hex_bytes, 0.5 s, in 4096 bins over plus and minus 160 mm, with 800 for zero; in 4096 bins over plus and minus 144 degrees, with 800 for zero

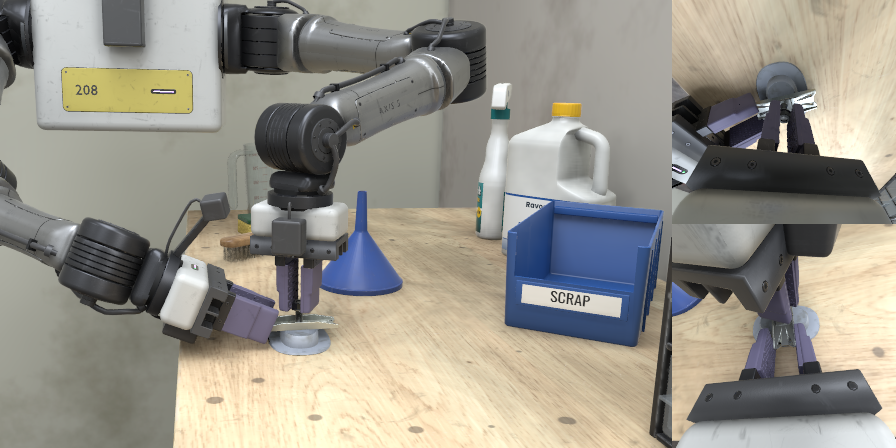R -77 251 748, 90 39 18, 20 0 -98, 27. L -35 229 757, 0 100 0, 97 0 -25, 13. Camera 277, 0 19 98, 100 -2 0

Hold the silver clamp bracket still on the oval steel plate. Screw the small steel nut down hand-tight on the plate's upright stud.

800800801800800800C507FD8017FF800800800B40
